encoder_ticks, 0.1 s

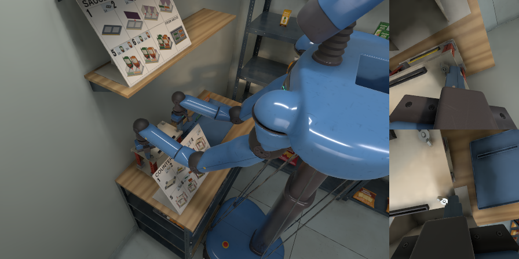R joints -18 31 73 0 -104 21, 591 -51 1032, 0 0 -100, -6 -100 0, 0. L joints 0 32 72 0 -104 144, 619 213 1032, 0 0 -100, 60 80 0, 0. Torso joints 839. Base. Camera 53 691 1984, 35 -59 -73, -85 -53 2
1845,2405,2877,2048,860,2288,0,2044,2409,2872,2047,861,3684,0,839,0,0,2048

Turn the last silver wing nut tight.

1842,2385,2913,2049,844,2292,0,2036,2426,2844,2047,873,3692,0,839,0,0,2048
